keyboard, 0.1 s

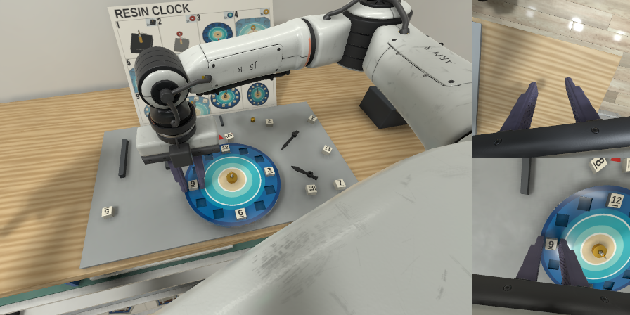R -95 428 262, 0 100 0, 98 0 21, 28. L -498 349 127, 0 100 0, -82 0 -57, 50. Base. Head -32 52. Camera 476, 0 79 61, 100 0 0

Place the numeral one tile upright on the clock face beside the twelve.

R> d2 r9 w1 z6
